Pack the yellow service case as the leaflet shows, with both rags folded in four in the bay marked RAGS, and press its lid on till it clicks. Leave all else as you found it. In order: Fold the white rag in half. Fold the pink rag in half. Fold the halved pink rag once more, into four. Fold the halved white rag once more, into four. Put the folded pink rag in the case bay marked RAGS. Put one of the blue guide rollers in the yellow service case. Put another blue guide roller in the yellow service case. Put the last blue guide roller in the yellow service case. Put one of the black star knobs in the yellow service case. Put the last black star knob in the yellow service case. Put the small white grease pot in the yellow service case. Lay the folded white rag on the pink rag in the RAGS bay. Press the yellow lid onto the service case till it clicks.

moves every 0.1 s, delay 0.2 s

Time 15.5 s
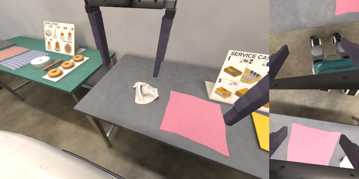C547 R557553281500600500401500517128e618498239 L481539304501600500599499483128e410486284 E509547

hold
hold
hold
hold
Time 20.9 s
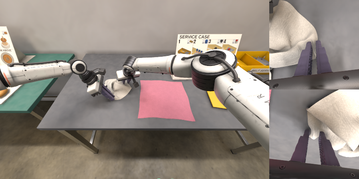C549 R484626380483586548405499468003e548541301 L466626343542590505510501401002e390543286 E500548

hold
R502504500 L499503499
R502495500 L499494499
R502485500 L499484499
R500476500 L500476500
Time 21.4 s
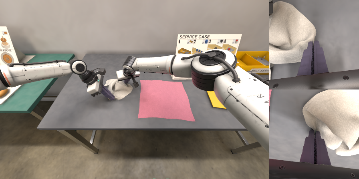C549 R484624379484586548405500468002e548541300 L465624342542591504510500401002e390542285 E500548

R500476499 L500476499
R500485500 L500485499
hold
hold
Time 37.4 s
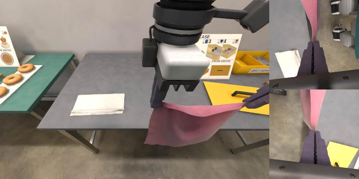C549 R578568287500600506501494600003e633524237 L513568288500600500499500400002e438501293 E500548

R500526529495500500500 L500526529e498517508
R500517541 L500517541e499515506
R500512547 L500513547501500500500e501513505
R500512548 L500513547503500500500e504511504
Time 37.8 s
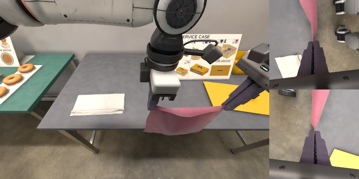C549 R578578301500600499501501600003e630521247 L513578302500600500499500400002e438509297 E500548

R500512547 L501513547505500500500e505509503
R500512547 L501513547507500500500
R499512548 L500513547508500500500
R499513548 L500513546509501499500
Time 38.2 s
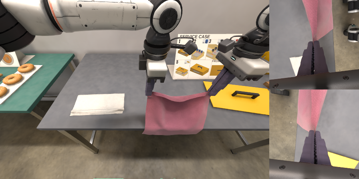C549 R578584322500600499501501600003e624518260 L513584323499600507499507400002e441514298 E500548

R499513548 L500513546510501499500
R499513548 L500513547510500500500e508507501
R500512548 L501513547510500500500e511507501
R500512548 L501513547510500500500e511510501
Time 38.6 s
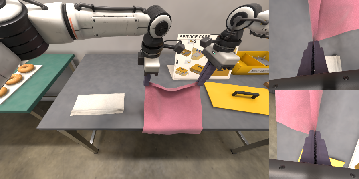C549 R578590340500600499501501600003e614519275 L513589341500598518499518402002e444518300 E500548

R499513548 L501514546510500499500e512513502
R499513546 L501513545510500499500
R499508531 L501508530507500500500
R499502513 L500502512
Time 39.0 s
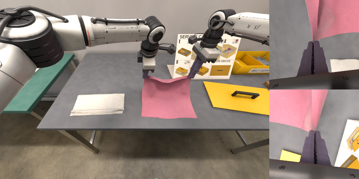C549 R579596360500600499501501600003e598524289 L513596361500595531499531405002e450524300 E500548

hold
hold
R500499500
hold
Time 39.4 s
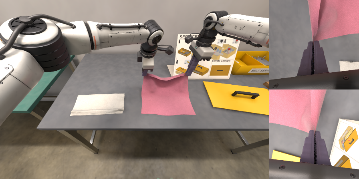C549 R579596364500600500501500600003e595525291 L513596364500594534499534406002e451525300 E500548

hold
hold
R501507484 L500508485493500500500
R501514468500501500500 L500515469485501500500
R501516461500502501500e534497476 L500517463482501500500
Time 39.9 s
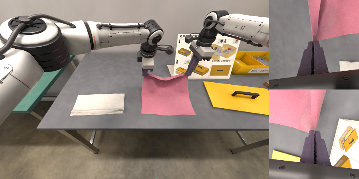C549 R579597361501600500501500600003e599525288 L513598361500595530499530405002e451526300 E500548

R501516462e529498476 L500516463483501500500
R500518464 L500517465486501500500
R501518466 L500518467489501500500e494507501
R501519468499501500500 L499519469
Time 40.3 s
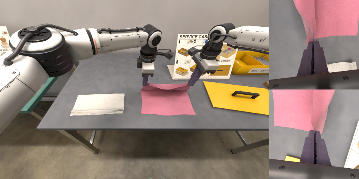C549 R579606343500600501503499600003e612524278 L513606344501600504497504400002e450530301 E500548

R501520469 L499520471497500500500
R501520470 L499520472
R501519472 L500519474
R501517475 L500518476
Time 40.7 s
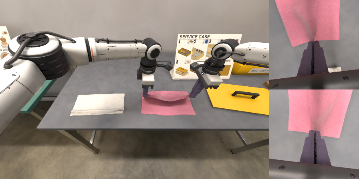C549 R579614329500600500504500600003e619527270 L513614331501600501497501400002e445533302 E500548

R500516477 L499516478
R500515479 L500514481e496500500
R501513483 L500512483e498499500
R501507490 L500507490e499501500
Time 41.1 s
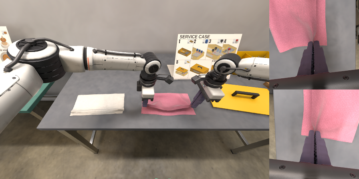C549 R579621320500600500504500600003e624530264 L513621322501600500497501400002e443535302 E500548

Le499502500
hold
hold
R500500500 L500500500
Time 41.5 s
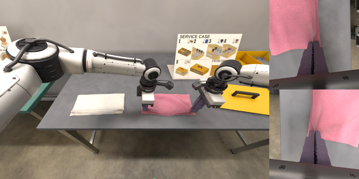C549 R580622318500600500504500600003e625531263 L513622320501600500497500400002e442535302 E500548

hold
hold
R500500500500500500538 L500500500500500500537
hold
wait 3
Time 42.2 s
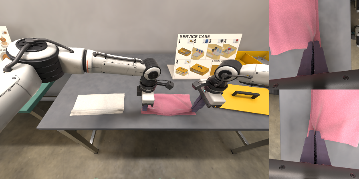C549 R580622318500600500504500600028e625531263 L513622320501600500497500400012e442535302 E500548

hold
R500492500 L500491500
R500471500e502487494 L500470500
R500456500500501500500 L499455500500499501500
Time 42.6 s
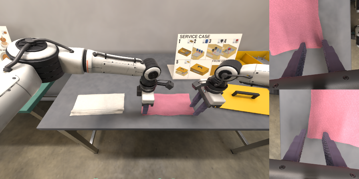C549 R580621318500600500504500600041e625530263 L513621320501600500497500400039e442534302 E500548

R500457501500503500500 L498457500500496501500
R501469503499507500500 L496469501500492500500
R502484506499512500500 L492485502500487500500
R501495507500516500500 L489496503499483500500
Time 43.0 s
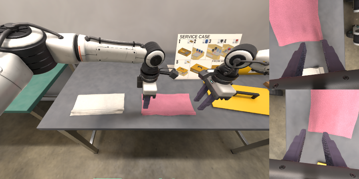C549 R580604319500600500509500600041e625525260 L512604321500600501503501400039e440526302 E500548

R501500508500518500500 L488501503499481500500e490495499
R502501509500518500500 L489501503500481500500
R502501508500518500500 L489501504501482500500
R501501508500518500500 L489502503500482500500
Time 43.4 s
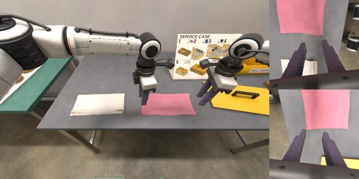C549 R580603322500600500531500595041e624524262 L507603322500600500527500404039e436524301 E500548

R501501508500518500500 L488501503500481500500
R502502508500518500500 L488501503500481500500
R502502508500518500500 L488501504500481500500
R501501508500518500500e496496505 L489501504500481500500
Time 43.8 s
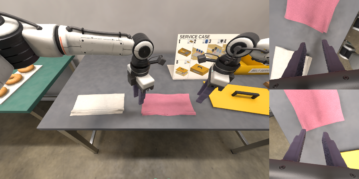C549 R581603325499600500559500581041e623524264 L502603323500600500556500417039e431523301 E500548

R501500509500518500500 L489501503500481500500
R502500509501518499500 L489501503500482500500e493495498
R502502508500518499500 L489501503500482500500
R502501508500518500500 L488501503500481500500
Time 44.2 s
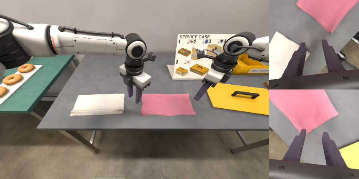C549 R582604329500600500579500561041e621523267 L497604325500600500577500437039e427522300 E500548

R502501508500518500500 L488501503499481500500
R501501508500517500500 L489501503500482500500
R501501508500517500500 L489501503500482500500
R502501508501518500500 L489501503500481500500
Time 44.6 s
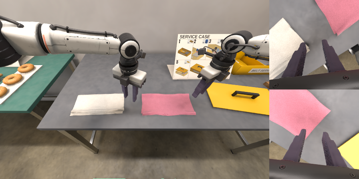C549 R583604332500600500591500540041e619523269 L492604326500600500591500458039e423522299 E500548

R502501508501518500500 L488501503500481500500e494496498
R502501508500518500500 L488501503500482500500
R501501508500518500500e494496506 L489501504500482500500
R501501507500515500500 L490501503500484500500
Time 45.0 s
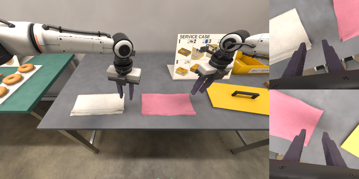C549 R583605336500600500599500511041e618523271 L487605328500600500599500489039e419521298 E500548

R501500504500508500500 L495500502500491500500
hold
L500500500
hold
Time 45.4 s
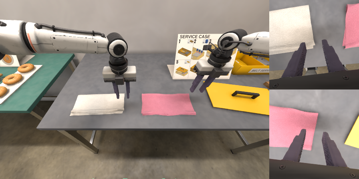C549 R584605338500600500600500496041e617522272 L484605329500600500600500504039e418521298 E500548

R498506497 L498506502500501501500
R496520491500500501500 L494520508500500502500
R494533486500500502500 L491532512500500503500
R493536485500500503500 L491536513e507517505
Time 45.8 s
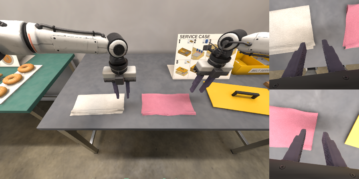C549 R583609336499600500600501496041e617524272 L483609330499600500600501504039e419523299 E500548

R494532487500500503500 L493533511500500502500
R497525492 L495525507
R499519498 L498519502
R500516500 L500516500
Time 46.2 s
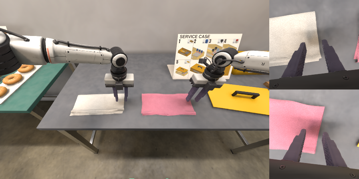C549 R581621331496600500600504496041e619529271 L480622334496600499600504504039e421530300 E500548

R499513500501500500490 L499513500500501500490
R497507500 L497507500
R495504500500499500479 L495503500500500500481
R493504500 L493503500
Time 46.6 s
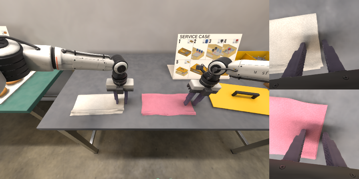C549 R581627331496600501600504496041e619531272 L479627335496600500600504503040e422533301 E500548

R492504500500500501469 L495503500500500500490
R496504500 L494503499
R497504499499500500495 L495503499500500501495
R495504499499500500495 L494503500499500501495
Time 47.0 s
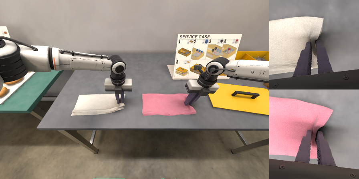C549 R578627332496600501600504497010e618531273 L478627335496600500600504503010e420533300 E500548

R495504499 L494503500
L496503499500499500500
L498503499
hold
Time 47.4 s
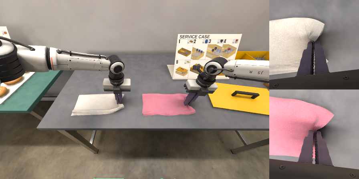C549 R576627332496600501600504497006e617531274 L476627335496600500600504503004e418532300 E500548

R499503500
R499501500 L499500500
R498495499 L497495499
R495485499e499490499 L494484499e494489498
R493480500 L493479500e494485497
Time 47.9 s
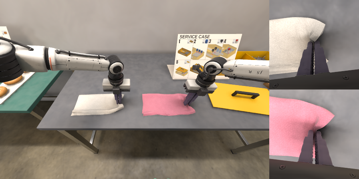C549 R576627331496600500600504497006e617530273 L475627335495600500600505504004e418532300 E500548

R496487500 L496487500
hold
hold
hold
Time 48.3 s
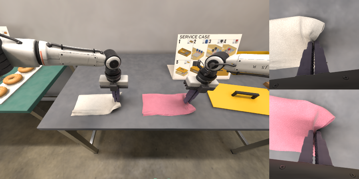C549 R574621331496600500600504497006e617527273 L473621334495600500600505504004e416528299 E500548

R497498500 L498498500
R486490501500500498500 L486490499500500498500
R474480501500500496500 L474481499500500496500
R466477500 L466479499
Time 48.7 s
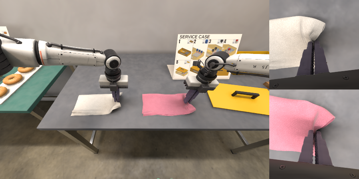C549 R571620331497600500600503497006e615527274 L471619334496600500600504504004e412527297 E500548

R463480501500500498500 L463481498499500498500
R463485501 L463483498
R463487501 L462486499500500500500e473492481
R462493501 L462493498
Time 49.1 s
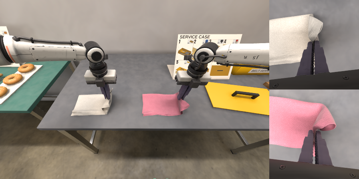C549 R556611332501600500600499497006e607522281 L455611334500600500600500504004e397524290 E500548

R462499501 L463499498
R462507501e473500517 L462507498
R463512501e471502517 L463513499
R466516501e473506515 L465516499
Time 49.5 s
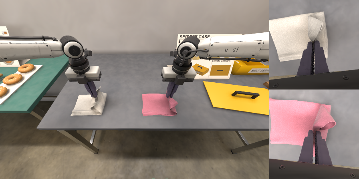C549 R542609333500600500600500497006e596520289 L441609333500600500600500504004e387524282 E500548

R469516501 L468516499
R472516501 L472516498
R475515501 L476515498
R478514500 L478514499
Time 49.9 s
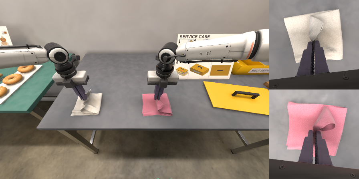C549 R526617333500600500600500497006e585524295 L425617333500600500600500504004e380528276 E500548

R481513500 L480513499e495504495
R488508500 L488508500e498501498
L497503500
hold
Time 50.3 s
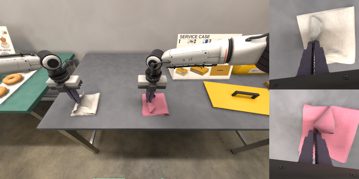C549 R518622333500600500600500497006e578527298 L417622332500600500600500504004e378530273 E500548

R501500500
hold
R500500500500500500524 L500500500500500500526
hold
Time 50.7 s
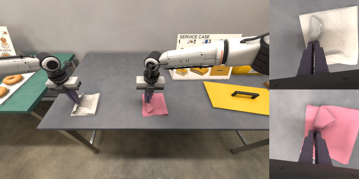C549 R518622333500600500600500497006e578527298 L417622332500600500600500504004e378530273 E500548

hold
hold
hold
hold
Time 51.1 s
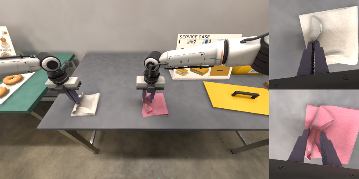C549 R518622333500600500600500497030e578527298 L417622332500600500600500504004e378530273 E500548

hold
hold
hold
hold
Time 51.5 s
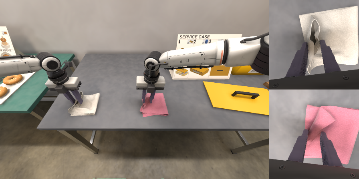C549 R518622333500600500600500497030e578527298 L417622332500600500600500504030e378530273 E500548

R497501500 L497501500
R489504501 L489504500
R480506501 L480506499
R474505501 L474505499
